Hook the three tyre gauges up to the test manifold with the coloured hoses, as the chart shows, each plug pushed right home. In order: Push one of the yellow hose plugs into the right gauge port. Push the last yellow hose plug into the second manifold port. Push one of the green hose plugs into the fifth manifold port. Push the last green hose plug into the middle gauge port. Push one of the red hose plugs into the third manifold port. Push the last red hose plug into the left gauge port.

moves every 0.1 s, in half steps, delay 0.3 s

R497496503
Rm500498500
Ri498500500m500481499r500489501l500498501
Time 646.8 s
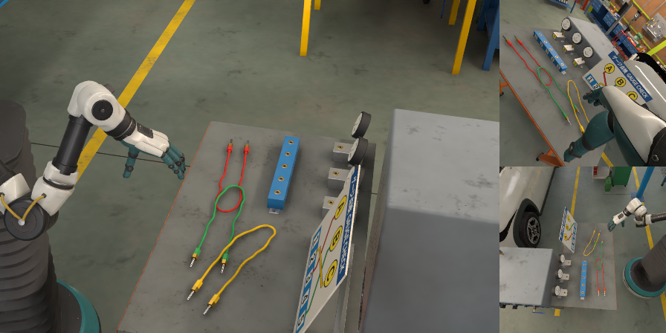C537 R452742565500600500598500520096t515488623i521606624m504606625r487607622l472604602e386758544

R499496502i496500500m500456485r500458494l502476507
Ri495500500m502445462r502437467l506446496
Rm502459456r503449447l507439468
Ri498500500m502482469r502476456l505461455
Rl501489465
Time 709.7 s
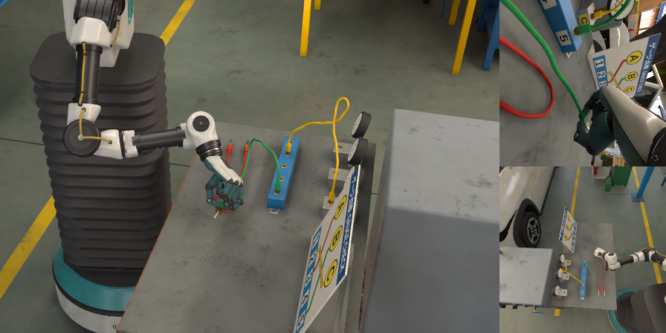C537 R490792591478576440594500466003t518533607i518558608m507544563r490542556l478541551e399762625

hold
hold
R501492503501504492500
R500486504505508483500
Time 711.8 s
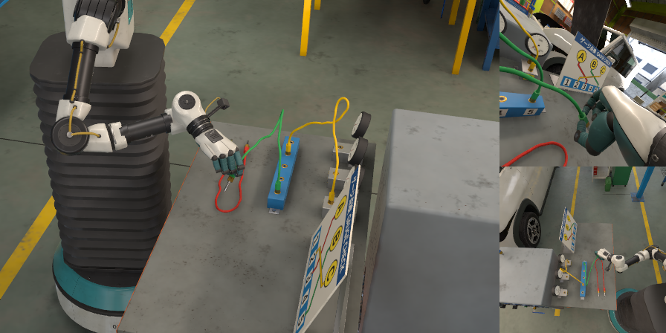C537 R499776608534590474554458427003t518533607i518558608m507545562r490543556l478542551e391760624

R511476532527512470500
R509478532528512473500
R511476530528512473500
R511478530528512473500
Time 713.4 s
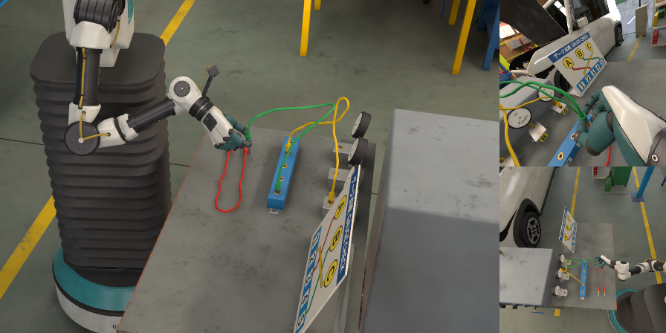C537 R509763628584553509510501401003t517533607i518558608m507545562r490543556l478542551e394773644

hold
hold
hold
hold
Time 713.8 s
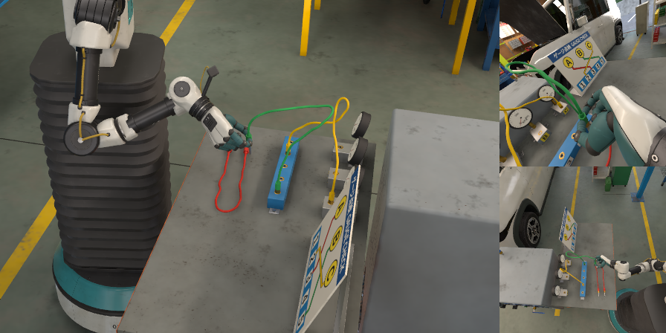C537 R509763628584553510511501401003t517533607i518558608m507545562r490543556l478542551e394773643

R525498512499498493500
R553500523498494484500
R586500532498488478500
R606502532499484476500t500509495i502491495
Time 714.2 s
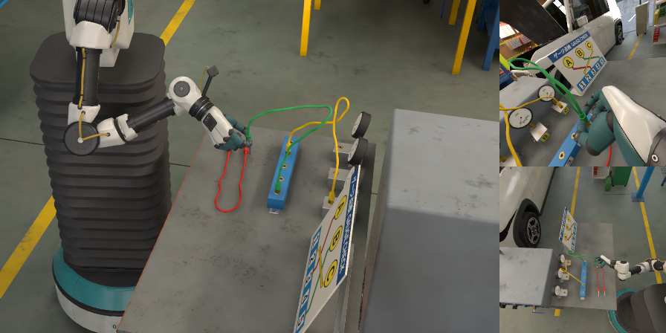C537 R509763628584553510511501401003t517533607i518558608m507545562r490543556l478542551e395774645

R619500526499482480500t500511494i502489494
R622502519498482488500t501513493i503488493
R622506512496482499500t501515491i503486491
R621518510495482507500t502517490i502484490
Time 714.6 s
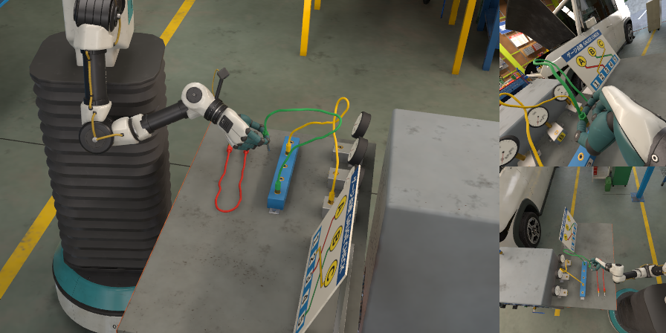C537 R526763634590541516519498402003t517533606i518558608m507545562r490543556l478542551e409779657

R615534508494484515500t503517490i499484489
R607550508495484524500i502483488
R592556507493486527500
R577554503493490527500
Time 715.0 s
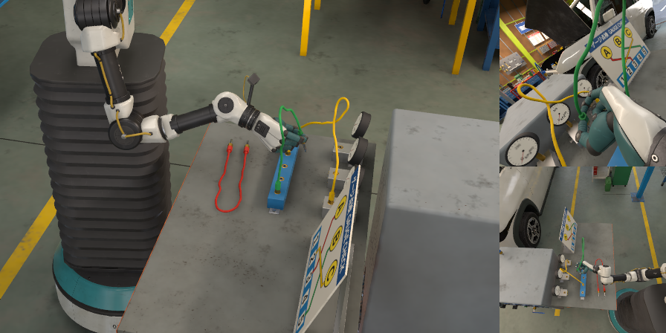C537 R550766637587541526530496405002t515534606i520558608m507545562r490543556l478542551e429776662

R554542500495492524500
R534528496497496518500
R514512497
R503502499499500504500t504517490i504484489
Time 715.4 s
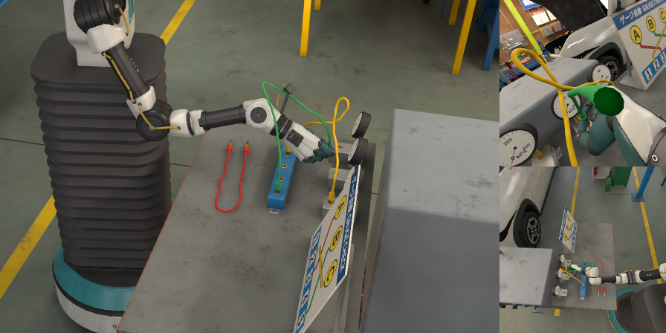C537 R567778638577556531539498408003t516534606i518558608m507545562r490543556l478542551e446769664

Rt503512493i503488492l500500499
Rt502508496i502492495
hold
hold
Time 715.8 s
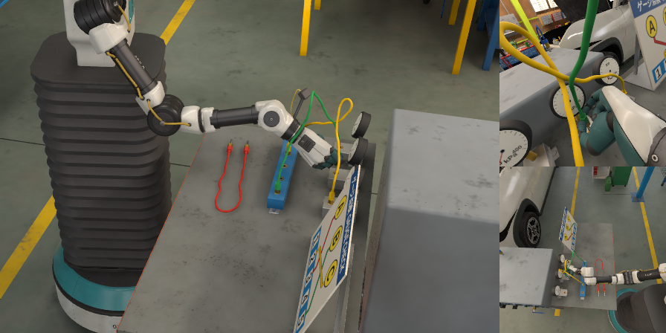C537 R570781637572561532540500409003t517534607i518558608m507545562r490543556l478542551e448767664

hold
hold
R497496503
hold
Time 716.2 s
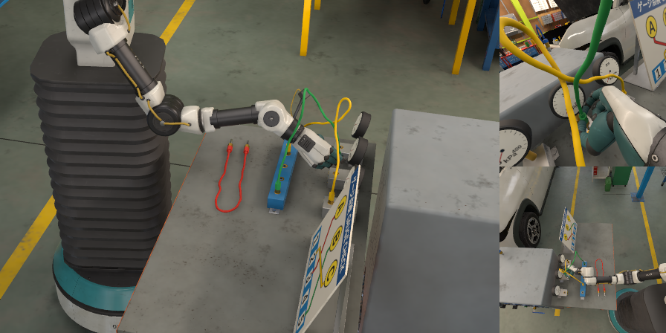C537 R570781637572561532540500409003t517534606i519558608m507545562r490544555l478542550e448767664

hold
hold
hold
hold
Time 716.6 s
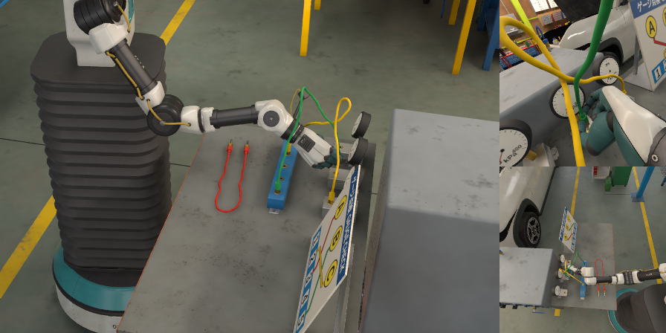C537 R570781637572561532540500408003t517534606i519558608m507545562r490544555l478542550e448768664

R499502502500500506500
R499510504499500513500
R500514504500500511500
R499514504
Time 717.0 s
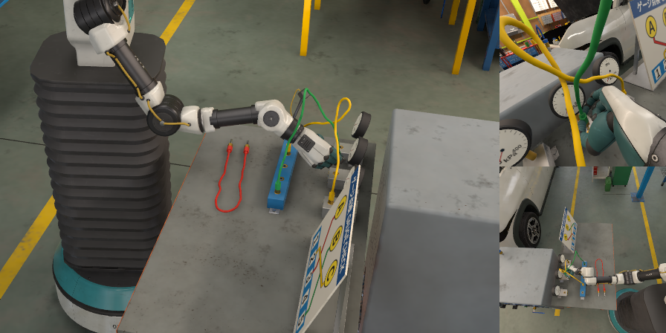C537 R570781637572561532540500408003t517534606i519558608m507545562r490544555l478542550e449767664

R499510502
R497508501
hold
hold
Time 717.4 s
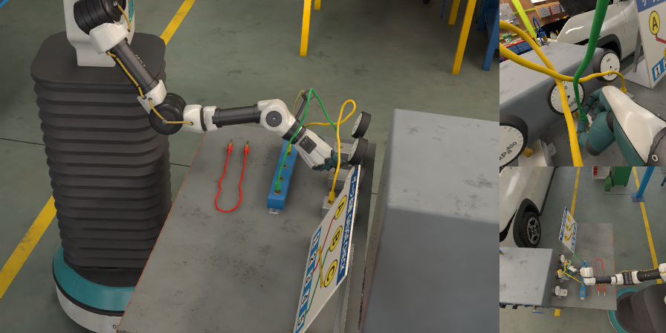C537 R570785638569565532540502409003t517534606i519558608m507545562r490544555l478542550e450767665

R499496502
hold
hold
hold
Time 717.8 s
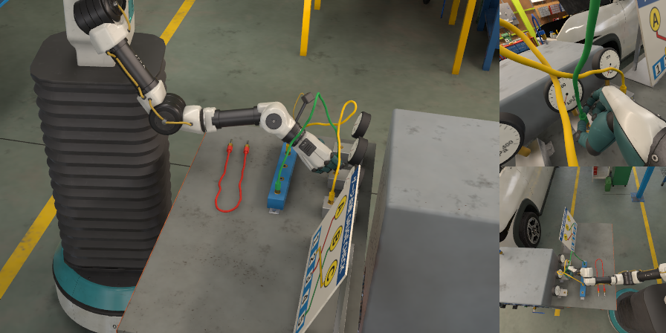C537 R570786638569565532540502408003t517534606i519558608m507545562r490544555l478542550e450767665

R497498501t503508496l501500501
R497502501503500499500
R497508501501500503500
R497510501498500506500
R497512503496500509500
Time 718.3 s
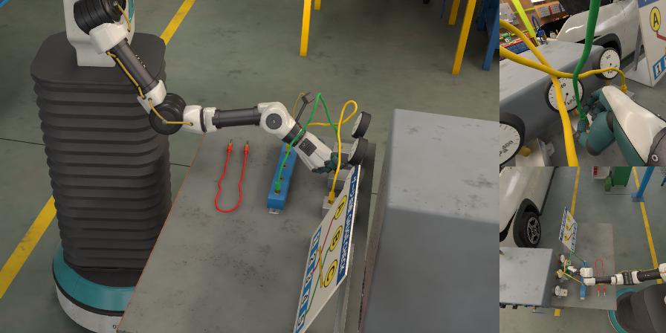C537 R570786637569565532540502408003t518534606i519558608m507545562r490544556l478542551e450767665

R497514503496500509500t501510495i501491495
R497518503497500507500t500512494i501489494
R497518503t501514493i502487493
R496518505t501516491i503486491
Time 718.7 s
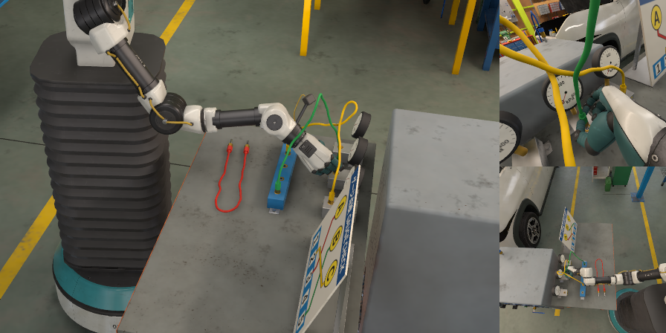C537 R570788637567568531540502409003t519533606i519558607m507545562r490544556l478542551e451766665

R494522504t501518490i504484490
R494526504i504483490
R494530504i504483489
R494532504t499518490
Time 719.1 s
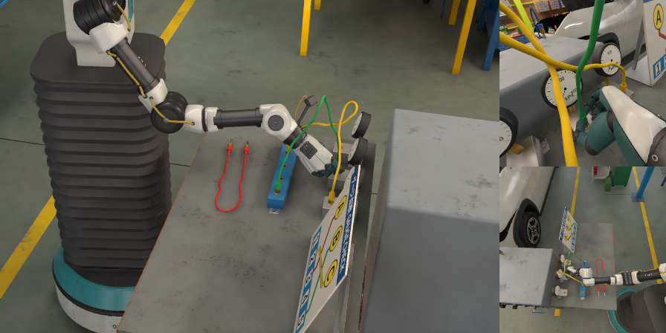C537 R570790637565569530540502409003t520534606i519558607m507545562r490544556l478542551e451766666

R494528504
R494522504
hold
hold
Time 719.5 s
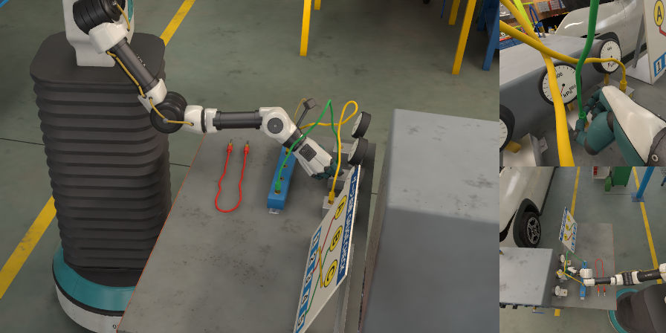C537 R570792637566569530540501409003t521534606i518558607m507545562r490544556l478542551e451766666

R497502503501500503500
R497492501499500502500t499513493i503486492
R499490502t499505498i501495498
Rt500499500i500501500
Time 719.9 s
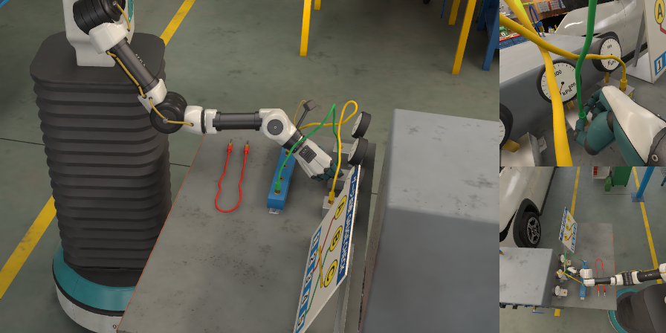C537 R570793637566569530540501409003t521534606i518559608m507545562r490544556l478542551e451766666

Rt501497500i500503500
Rt500495500i499505500
R497494501t500496500
Rt499498500i500504500m500499503r500498502l500499502
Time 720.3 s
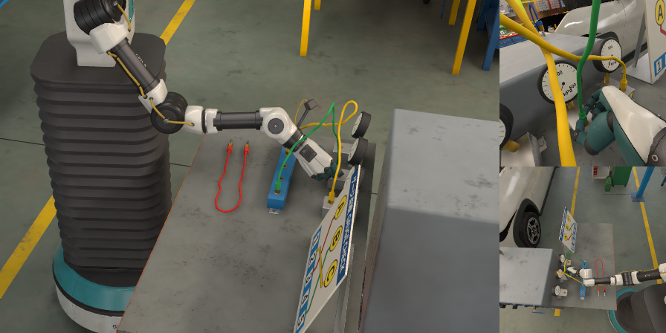C537 R570792637565570530540501409004t521533606i518559608m507545562r490544556l478542551e451766666

Rt498500500m500498507r500499504l501498503
R497496501t497497500i499505499m500499508r500498507l501498506
R492488499498498499500m500499507r500500504l500499503
R483476495496496499500i499503500m499500505r500500503
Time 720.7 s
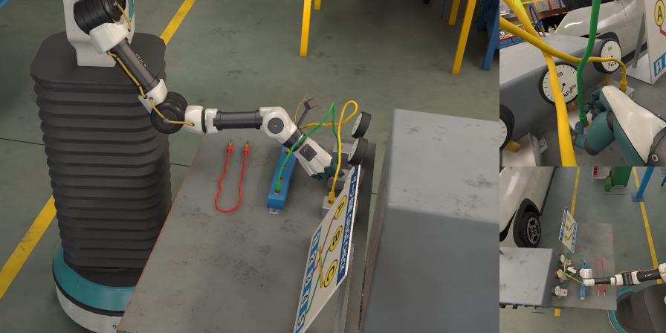C537 R570792637565570530540501409011t521529606i518564608m507544564r490542557l478541552e451766666

R465456495494494500500r500500502l500500502
R450440495489492500500t499499500m500501502
R432428498487488501500r500500502
R419422504484484502500m500500501r500500502l500500502
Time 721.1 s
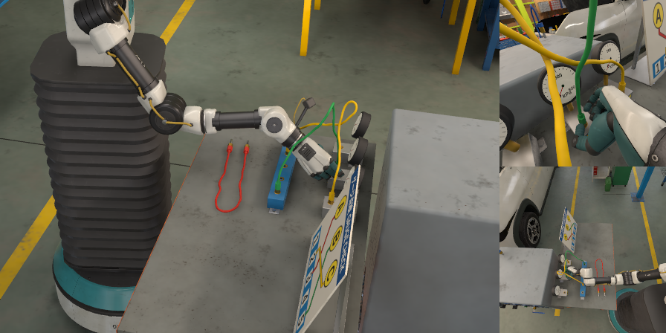C537 R568789636565570530542500409015t518526606i517569608m506543573r490542562l478540556e448768664

R407426512481478503500r500499501
R398436517481476505500r500499501
R391452525483472506500l501499501
R389466531484468509500r500499501
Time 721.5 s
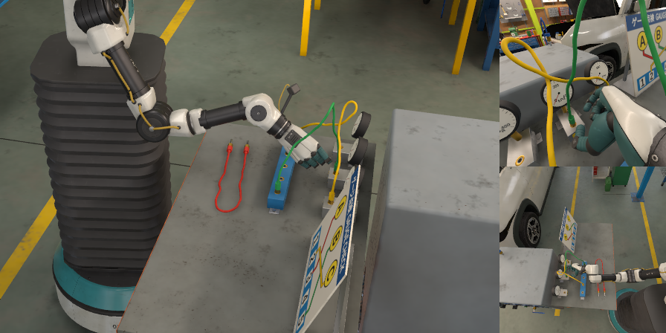C537 R555776636562573528549492413016t517525606i517569608m506544574r490542565l478540559e436772658

R391488540485464511500
R399504548485462511500
R410522559486460514500
R422534566488460514500
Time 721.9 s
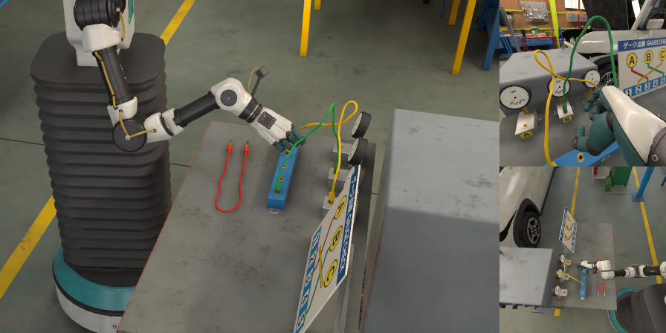C537 R534768640553579530565484425016t517525606i517569608m506543574r490540566l479539560e419774648

R437546572490460515500
R449552574491460516500
R462558573491462516500
R472564571491462516500
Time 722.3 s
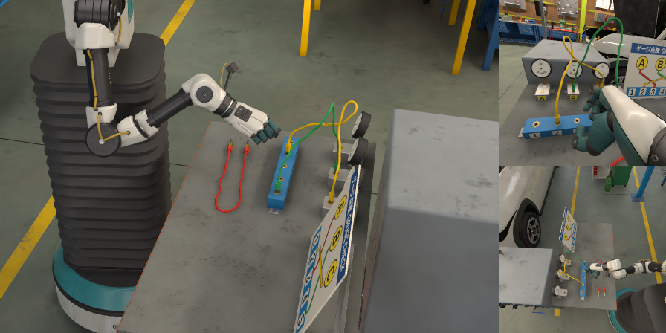C537 R516773651538586534583485446016t517525606i517569608m506543574r490540566l479539560e405775646

R481568563493462517500
R487568553493462517500
R495558535494468515500
R498544521496474511500
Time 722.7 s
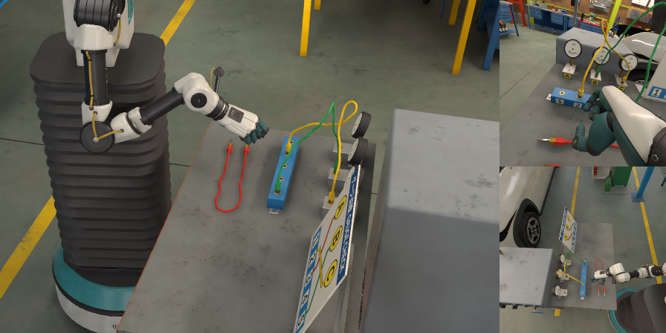C537 R508786665520591536595491469016t517525606i517569608m506543574r490540566l479539560e403779659

R499524508
R499508504
R499498502500498500500
hold
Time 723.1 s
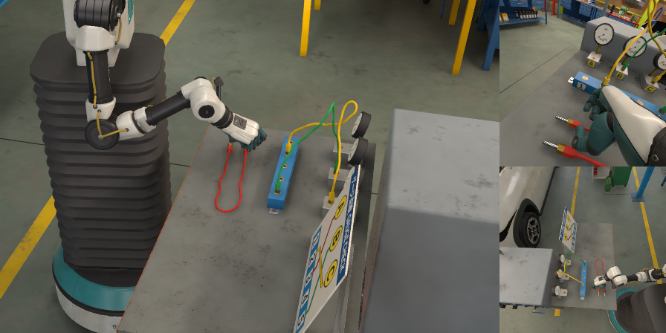C537 R506797671504594535599499490016t517525606i517569608m506543574r490540566l479539560e405780662

hold
hold
hold
hold
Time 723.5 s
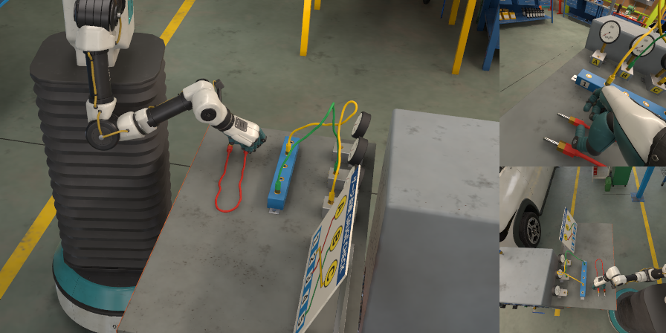C537 R506797671503594535600500491016t517525606i517569608m506543574r490540566l479539560e405780661

R501500503
hold
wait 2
R504512501499502502500
R506526500501502503500
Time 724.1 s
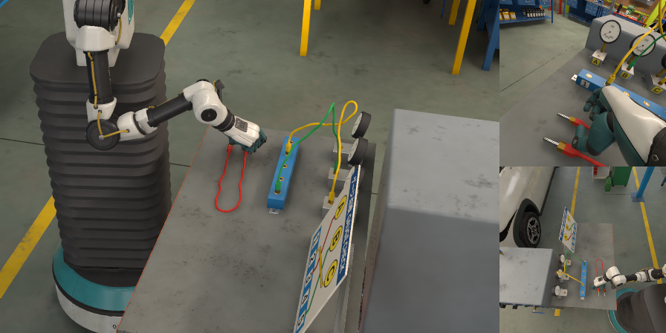C537 R506798671503594535600500491016t517525606i517569608m506543574r490540566l479539560e405780662

R506532502
R502528501
R499520502
R499514502
hold
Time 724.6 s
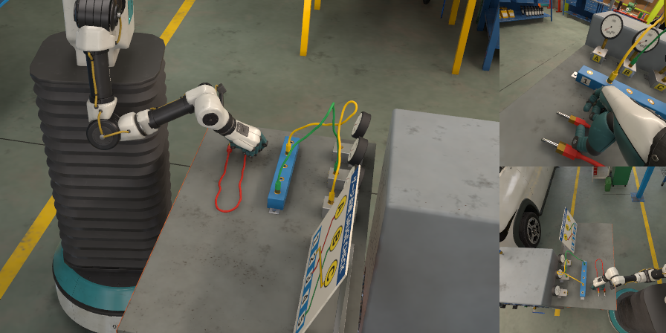C537 R507802671503593536600501490016t517525606i517569608m506543574r490540566l479539560e405780663

R499502502
hold
Rt501505500i501495500
hold
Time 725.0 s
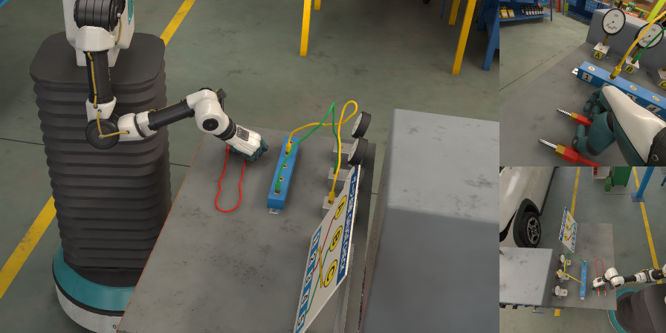C537 R507805671503593536600501490016t517525606i517569607m506543574r490540566l479539560e405780663

hold
Ri500495500
hold
Rt499502501i500496501
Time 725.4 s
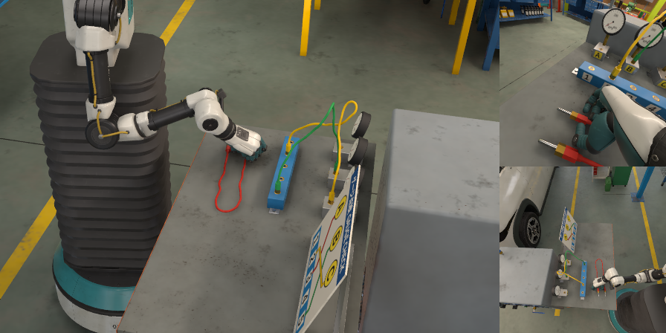C537 R507805671503593536600501490010t518529606i518564607m506543574r490540566l479539560e404780663

Rt499503501i500496501
Ri501496500
Rt500499500i500499500
Rt500506496i501493496m500500499r500500498l500501498
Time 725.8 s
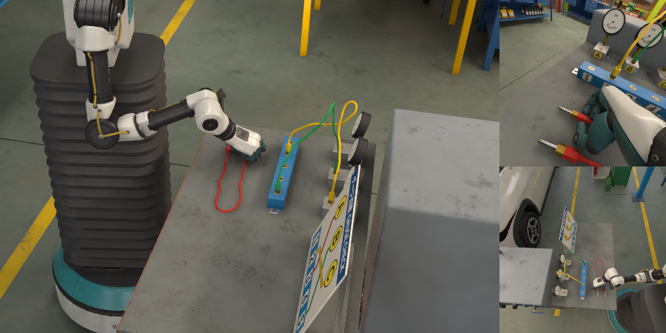C537 R507805671503593536600501490006t518531607i518560608m506543574r490540566l479539560e404780663

Rt501513493i502487492m500500497r500500497l500500497
Rt502519490i504483489r500500497
R499494502t502515493i503486492m500500497r500500497l501500497
R501486503t502516492i503486492m500500497r500500497
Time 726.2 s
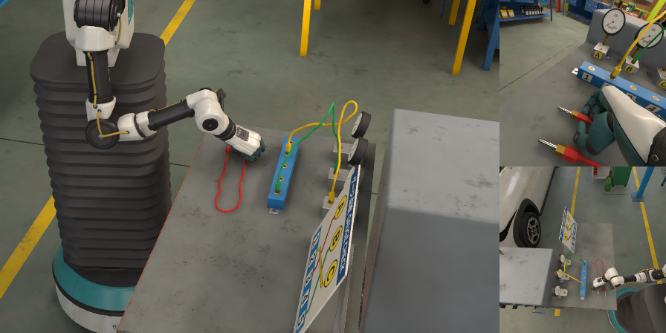C537 R507805671503593536600501490003t518533605i518558607m506543573r490540564l479539558e404780663

R501472503t501513494i502489495m500500497r500500497l501501497
R501460503t501508496i501493497m500500497r500500497
R499448502t501506497i501495498m500500497l500500498
R499442502t501506496m500500497r500501497l500500498
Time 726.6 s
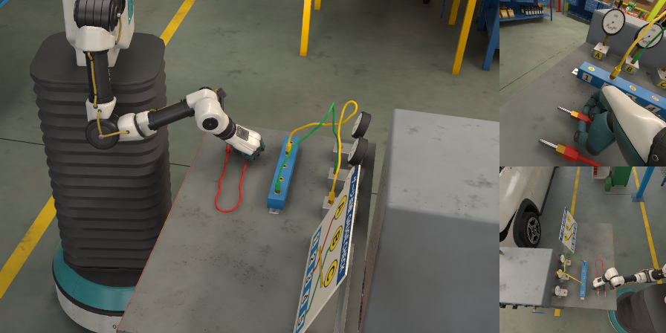C537 R507803671503593536600501490002t518534606i519557606m506543569r490540561l479539555e405780663

R499452502m500500497
R501472503
Rm500501498r499501499l500501499
hold
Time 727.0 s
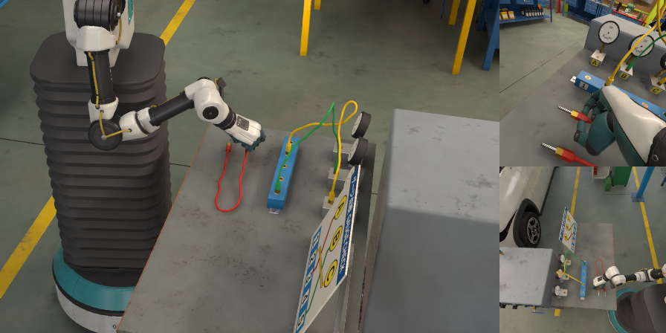C537 R507794671503593536600501490002t518533606i519558607m506543565r491541558l479540552e408779661

R499498502
Rm500501499r500501499l500501499
R500494500495494496500
R502490501488486493500
R503484499483476489500
R505480498479472487500
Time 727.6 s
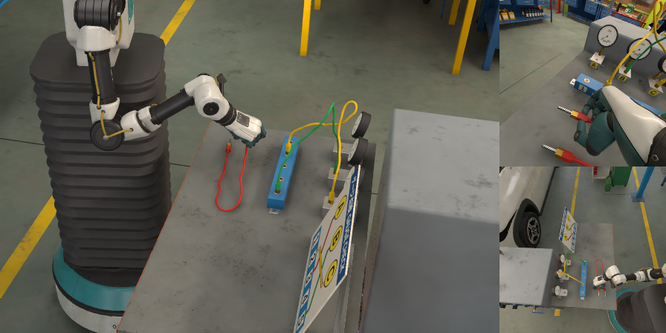C537 R507793671503593536600501491003t518533606i519558607m506545563r490542556l478541551e408779661

R507476492477470487500
R509474488477470487500
R510472485476468486500
R512470481476470484500
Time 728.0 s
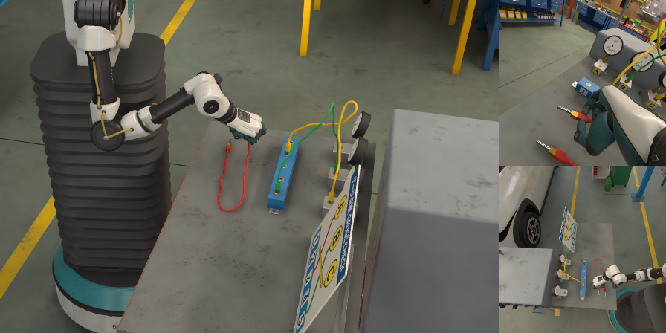C537 R508790670505597525600493506003t518533606i519558607m506545563r490542556l478542551e410779659

R515470480476470484500
R514472476476470484500
R515474474476470484500
R515474469476470484500
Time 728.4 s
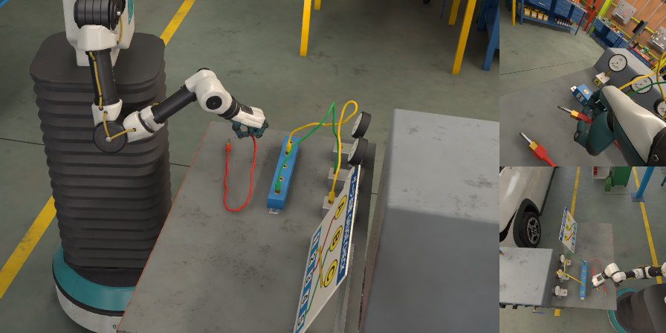C537 R510785666511599511595486528003t518533606i519558607m506545563r490542556l478542551e412777652

R515476467476470484500
R516478465476470484500
R516482465477472482500
R517484464477472482500
